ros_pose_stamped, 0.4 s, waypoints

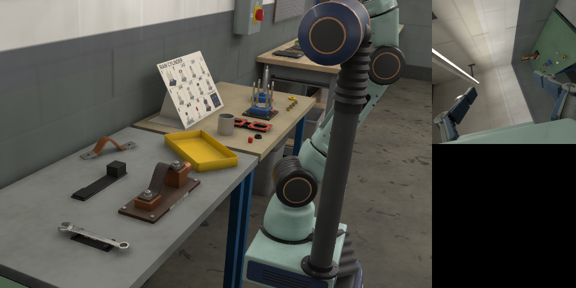R 184 146 776, 65 75 -16, -9 -14 -99, 138. Base. Camera -143 1113 704, 31 -88 -37, -93 -36 7
pose: {position: {x: 0.1837, y: 0.1457, z: 0.7762}, orientation: {x: -0.718, y: 0.258, z: -0.233, w: 0.604}}
gripper: {position: 0.1380}
base: {forward: 0.0000, left: 0.0000, turn_left: 0.000}

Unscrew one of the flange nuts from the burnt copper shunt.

pose: {position: {x: 0.3424, y: 0.0724, z: 0.6505}, orientation: {x: -0.653, y: 0.585, z: -0.010, w: 0.480}}
